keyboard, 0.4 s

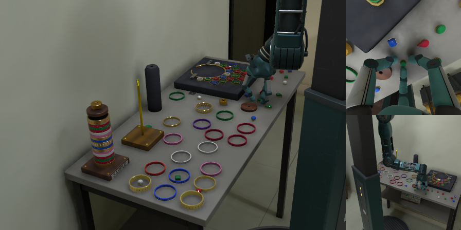R 278 724 1381, 0 100 0, 99 0 -15, 28, tips 0 -23 152, 19 11 152, -19 11 152. Base. Camera 739, -2 49 87, 100 5 0

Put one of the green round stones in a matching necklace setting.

> x9 thumb 0 5 0 index -4 -2 -1 middle 4 -2 0
